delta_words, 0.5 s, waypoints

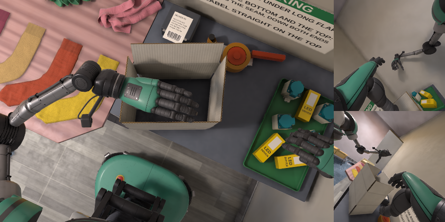R 323 788 -12, -49 82 31, -68 -57 46, 70, tips 15 4 125, 21 89 125, 4 89 125, -12 90 121, -28 92 108. L 8 752 88, 73 66 -18, -61 75 27, 96, tips 15 36 106, 21 -130 107, 4 -131 108, -13 -131 105, -31 -125 83. Base. Camera 1199, -1 99 12, 100 1 0

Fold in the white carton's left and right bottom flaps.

R down 1 away 2 tipaway 0 open 1t500501500i500500500m500500500r500500500l500500500 L right 1 down 1 away 2 tipaway 0t500500500i500501501m500501500r500500500l500500500 B533492625
